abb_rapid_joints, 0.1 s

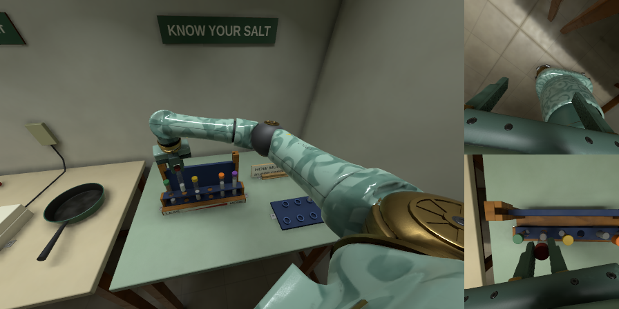R joints 86 25 -78 76 104 -109 98, 597 -156 1021, 20 -5 -98, -24 -97 0, 22. L joints -11 9 -7 119 51 -126 55, 278 239 761, 0 0 -100, 0 -100 0, 110. Torso joints 367. Base. Head -38 37. Camera 125 -53 1418, 63 -49 -60, -61 -79 0
T_ROB_R: MoveAbsJ [86.1,24.8,-78.1,75.7,104.4,-109.4,98.4], vmax, fine, tool0;
T_ROB_R: g_MoveTo 21.7;
T_ROB_L: MoveAbsJ [-11.2,9.2,-6.7,119.0,51.5,-126.1,55.0], vmax, fine, tool0;
T_ROB_L: g_MoveTo 110.0;
Set_torso [366.7];
Set_base [0.0,0.0,0.0];
Set_head [-37.6,36.8];

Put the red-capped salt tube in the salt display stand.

T_ROB_R: MoveAbsJ [85.2,24.6,-78.1,75.4,103.2,-108.4,97.8], vmax, fine, tool0;
T_ROB_R: g_MoveTo 17.6;
Set_base [0.0,-0.1,0.0];
Set_head [-37.5,36.9];
